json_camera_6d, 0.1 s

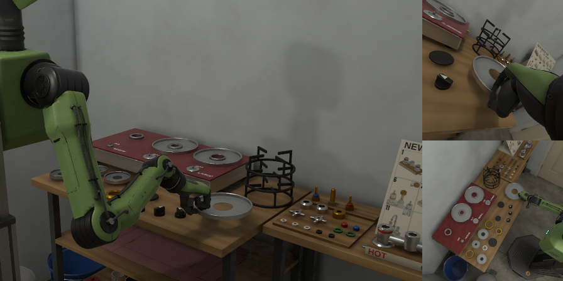R -36 218 1650, 15 91 39, 85 -32 42, 0, tips 18 39 106, 19 53 108, 7 44 64, -10 42 56. Base. Camera 1559, 2 -95 -30
{"arm": {"position": [-0.036, 0.218, 1.650], "rotation": [-0.507, -0.270, 0.818, 0.849, -0.321, 0.420], "gripper": 0.000, "thumb": [0.018, 0.039, 0.106], "index": [0.019, 0.053, 0.108], "middle": [0.007, 0.044, 0.064], "ring": [-0.010, 0.042, 0.056]}, "base": [0.000, 0.000, 0.000]}

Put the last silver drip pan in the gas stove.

{"arm": {"position": [-0.033, 0.168, 1.647], "rotation": [-0.461, -0.271, 0.845, 0.872, -0.313, 0.376], "gripper": 0.000, "thumb": [0.023, 0.067, 0.080], "index": [0.026, 0.025, 0.081], "middle": [0.007, 0.045, 0.064], "ring": [-0.010, 0.042, 0.056]}, "base": [0.000, 0.000, 0.000]}
